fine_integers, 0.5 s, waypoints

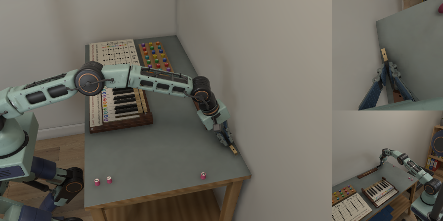R 837 -107 33, 43 -5 -90, -90 -13 -42, 11. Base. Camera 458 -790 839, 15 74 -66, 98 -21 -1
83728,-10667,3307,-21265,18845,-5297,1054,0,0,0

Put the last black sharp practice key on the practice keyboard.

81483,-9100,9849,-22438,17933,-5176,0,1,12,0
